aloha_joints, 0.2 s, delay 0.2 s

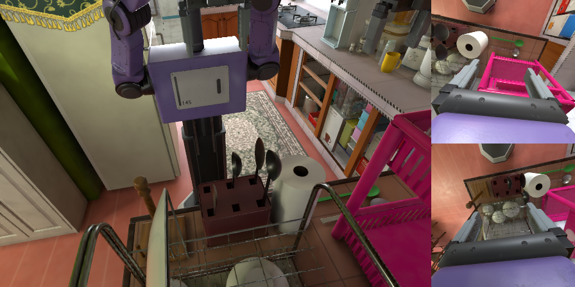R joints 156 -12 45 38 59 -159 110, 424 17 604, 0 0 -100, 0 100 0, 94. L joints 158 -16 -58 73 77 -134 2, 415 415 557, 0 0 -100, 0 100 0, 94. Torso joints 825. Camera 889 -54 772, -74 8 -67, 17 98 -6
[2.758, -0.273, -1.017, 1.280, 1.353, -2.337, 0.040, 1.00, 2.715, -0.206, 0.792, 0.655, 1.026, -2.770, 1.926, 1.00, 0.825]

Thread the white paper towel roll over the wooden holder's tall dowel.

[2.749, -0.183, -0.893, 1.359, 1.217, -2.241, -0.201, 1.00, 2.710, -0.212, 0.791, 0.643, 1.040, -2.785, 1.941, 1.00, 0.825]
